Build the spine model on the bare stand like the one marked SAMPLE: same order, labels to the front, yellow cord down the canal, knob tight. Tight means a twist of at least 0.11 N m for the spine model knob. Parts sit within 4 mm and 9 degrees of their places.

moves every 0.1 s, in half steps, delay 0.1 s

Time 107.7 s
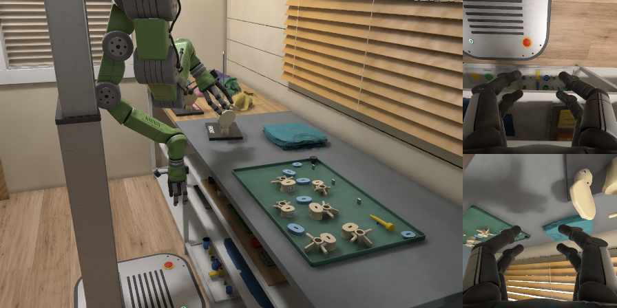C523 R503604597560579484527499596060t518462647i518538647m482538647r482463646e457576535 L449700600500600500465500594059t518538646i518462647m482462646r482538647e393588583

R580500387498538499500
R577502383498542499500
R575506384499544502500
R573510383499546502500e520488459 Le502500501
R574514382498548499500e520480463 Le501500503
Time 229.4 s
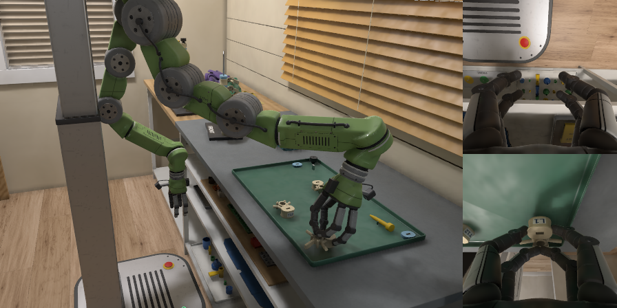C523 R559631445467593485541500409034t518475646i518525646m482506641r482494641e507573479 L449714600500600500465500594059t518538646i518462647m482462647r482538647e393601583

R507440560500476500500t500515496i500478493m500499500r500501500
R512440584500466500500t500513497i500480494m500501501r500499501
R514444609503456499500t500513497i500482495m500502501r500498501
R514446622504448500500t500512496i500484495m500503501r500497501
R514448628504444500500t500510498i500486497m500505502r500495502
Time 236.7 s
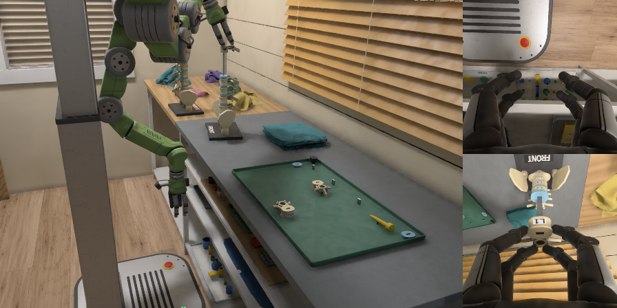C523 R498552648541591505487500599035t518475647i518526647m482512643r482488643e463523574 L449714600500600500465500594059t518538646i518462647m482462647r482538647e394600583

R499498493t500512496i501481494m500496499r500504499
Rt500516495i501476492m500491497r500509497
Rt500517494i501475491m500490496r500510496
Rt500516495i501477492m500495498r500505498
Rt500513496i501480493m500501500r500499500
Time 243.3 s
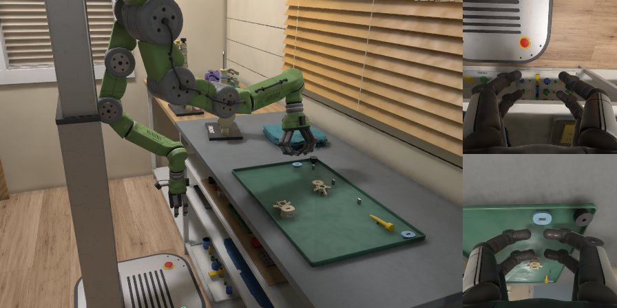C523 R562634556512594468594500535014t518482631i518511631m482513631r482485631e493578529 L449714600500600500465500594059t518538646i518462647m482462647r482538647e393601583

Rt500505500i500495500m500495500r500505500
R499500497t500505500i500495500m500495500r500505500
Rt500505500i500495500m500495500r500505500
Rt500505500m500496500r500505500
Rt500505500r500505500
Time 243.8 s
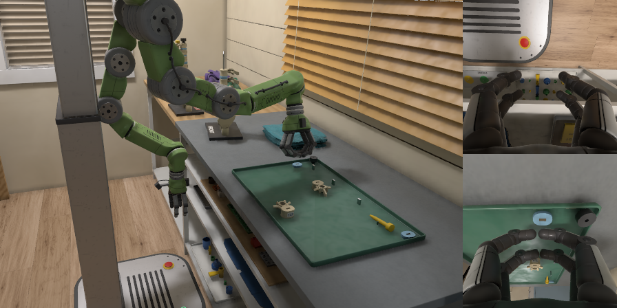C523 R562634556512594468594500535000t518490631i518505631m482506631r482492631e493578529 L449714600500600500465500594059t518538646i518462647m482462646r482538647e393601583

Rt500505500
Rt500505499m500498499
Rt500502498i500497498m500495497r500504497
Rt500502498i500495497m500494497r500505497
Ri500495497
R499498502
hold
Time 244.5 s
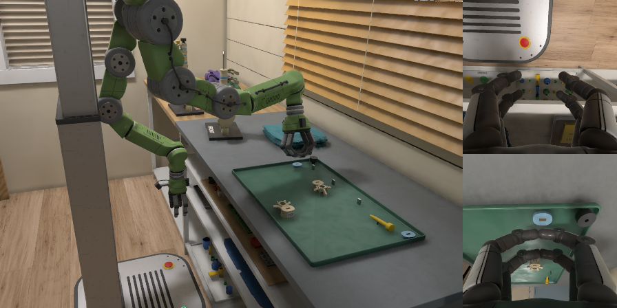C523 R562634556512594468594500535000t518492631i518505631m482506631r482494631e493578529 L449714600500600500465500594059t518538646i518462647m482462646r482538647e393601583

Rm500496497
R498500499i500497498
Rt500502498r500504497
hold
R499508497t500501499m500496498
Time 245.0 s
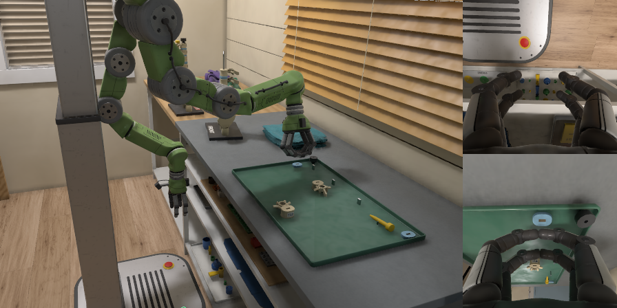C523 R562635556512594468594500535000t518492630i518505631m482506631r482494631e493578529 L449714600500600500465500594059t518538646i518462647m482462646r482538647e393601583

R500520496t500501499m500497498r500503498
R502532496
R502536496
R499526497
R496512498r500503498
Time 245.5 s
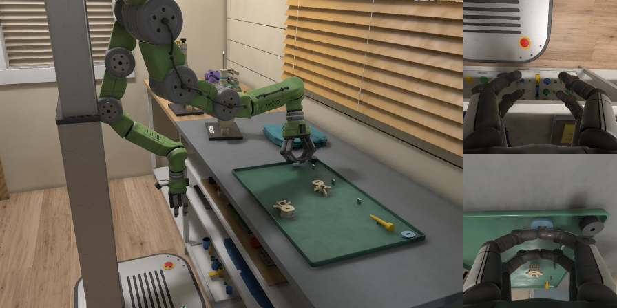C523 R563642556512594467594500535000t518492630i518504630m482506631r482493631e494580529 L449714600500600500465500594059t518538646i518462647m482462646r482538647e393601583

R489506495t500506496i500490493m500490493r500510493
R480504491t500512492i500481485m500481484r500519485
R473504488t500517488i500474478m500474477r500526478
R469504486
R471502487i500474479m500474479r500525480
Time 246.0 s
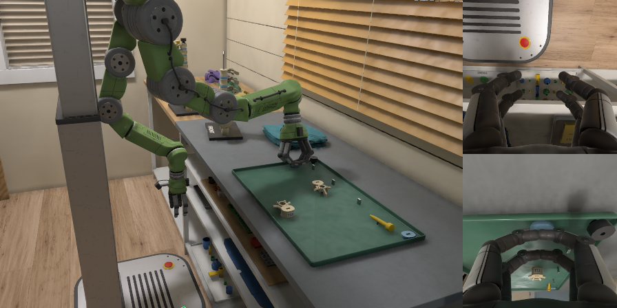C523 R559642554512594468594500535000t518494628i518504629m482505629r482495629e489583526 L449714600500600500465500594059t518538646i518462647m482462646r482538647e394601583

R476502490
R485504494
Rm500474479r500526480
hold
Rt500516489i500473479m500473479
R496502498m500473478
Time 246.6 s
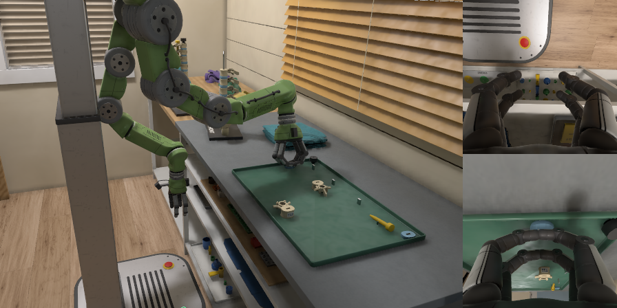C523 R555642553512594468594500535000t518494629i518503630m482504630r482495630e487584525 L449714600500600500465500594059t518538646i518462647m482462647r482538647e394601583

R496498498r500527479
R496490498t500517488r500527478
R499478497504502502500
R500468500508504501500t500516489i500477480m500475480r500525480
R502470501512504503500t500509493i500484486m500483486r500517486
R504478500514504504500t500494499i500505497m500504497r500497497
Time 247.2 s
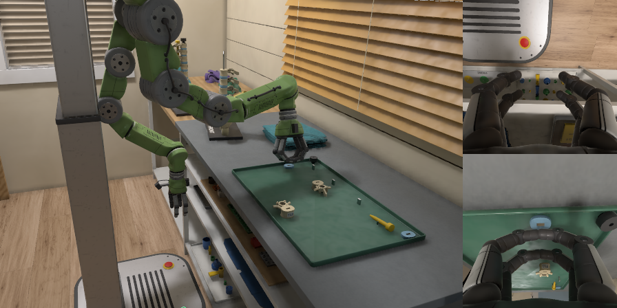C523 R555637553510596473594499533000t518494630i518503630m482504630r482495630e488582524 L449714600500600500465500594059t518538646i518462647m482462646r482538647e393601583

R504490500511504505500t500479502i500524500m500523500r500478500
R502500501507502503500t500477501i500526501m500527501r500474501
R500504500504502502500t500481502i500524502
Rr500489501
Rm500504500
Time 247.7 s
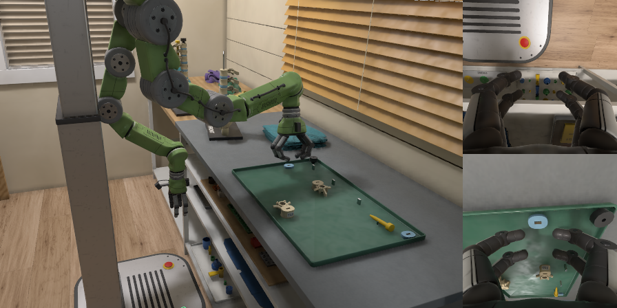C523 R556636554507597478595500531045t518469631i518530630m482530631r482470630e489582523 L449714600500600500465500594059t518538646i518462647m482462646r482538647e394601583

Ri500502500
hold
hold
R496508498
R495520496502498501500
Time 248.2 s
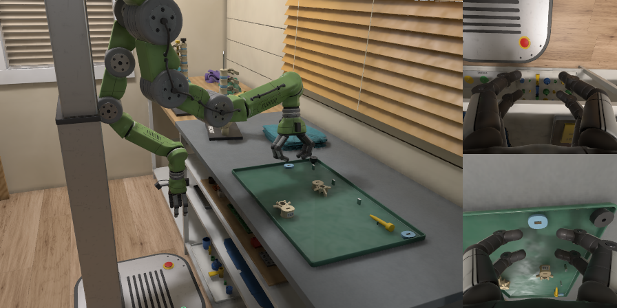C523 R556637553507597478595500531047t518468631i518532630m482531631r482469631e489583523 L449714600500600500465500594059t518538646i518462647m482462647r482538647e393601583

R495532496
R497536497t500502499i500497500m500497500r500503500
R498528499500498500500t500504499i500495500m500495500r500505500
R498518499t500504500m500495500r500505500
Rt500506500i500495500m500495500r500505500
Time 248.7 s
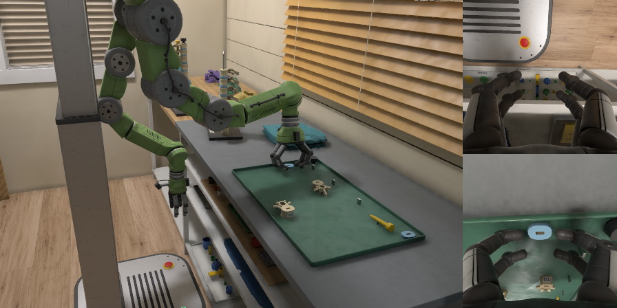C523 R556644553507597479594500533040t518471630i518528630m482528631r482473631e488585522 L449714600500600500465500594059t518538646i518462647m482462647r482538647e394601583

Ri500496501m500495500r500504500
Ri500496501
R498504499500500500500t500502500m500498500
Rt500504498i500490497m500490496r500510496
Rt500511495i500481491m500481490r500520490
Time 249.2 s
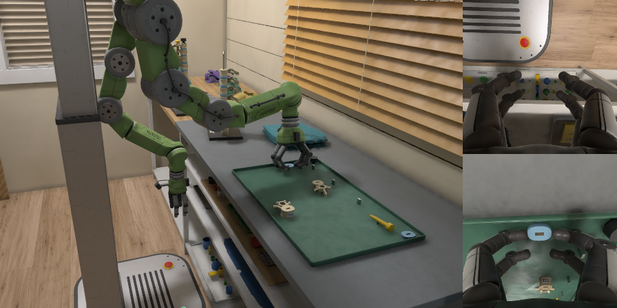C523 R556644553508598479594500533033t518476630i518524630m482522630r482478630e488585522 L449714600500600500465500594059t518538646i518462647m482462647r482538647e394601583

R496502498t500513493i500477488m500479487r500522487
R496492498t500510496i500483492m500490495r500510495
R496480498t500510497i500485495m500500503r500500503
R496460505500496500500t500506499i500491498m500506506r500494506
R495444515500492500500t500501500i500497501m500511507r500489507
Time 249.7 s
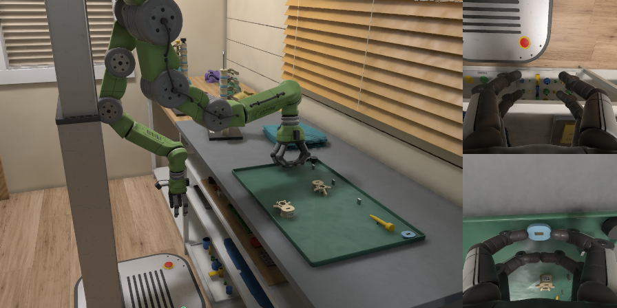C523 R555639554508598480594500535030t518476631i518523630m482510626r482491626e488584522 L449714600500600500465500594059t518538646i518462647m482462646r482538647e394601583

R489432535500486500500t500500499i500499500m500512505r500488505
R483424554500478500500
R476420570500470500500
R471422581499464502500
R468424589499462502500
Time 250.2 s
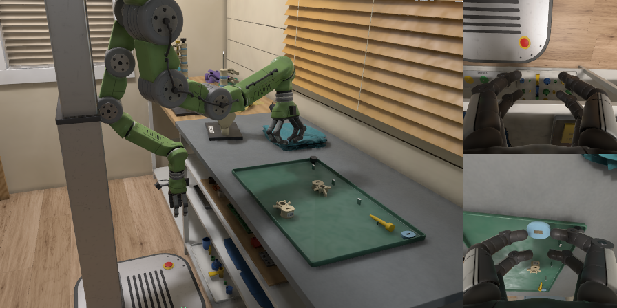C523 R551621569512598482584500554031t518476630i518523630m482520630r482480630e487576529 L449714600500600500465500594059t518538646i518462647m482462646r482538647e394601583

R465428590502462501500
R463430591502462501500
R462432588502462501500
R463440580500466500500e494450543
R466450568500472500500e493454536 Le506494501
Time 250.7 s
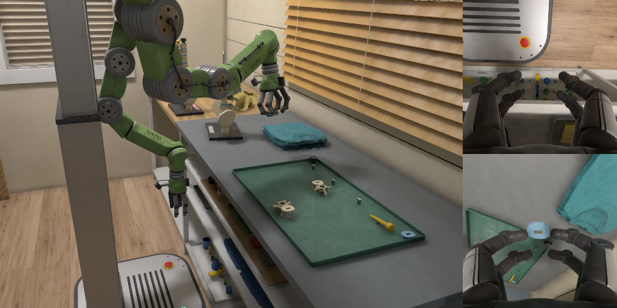C523 R540602595518598487559500581031t518476630i518523630m482520630r482480630e486564542 L449714600500600500465500594059t518538646i518462647m482462646r482538647e394600583

R475464548502480501500
R481478529502486501500
R491488511
hold
hold
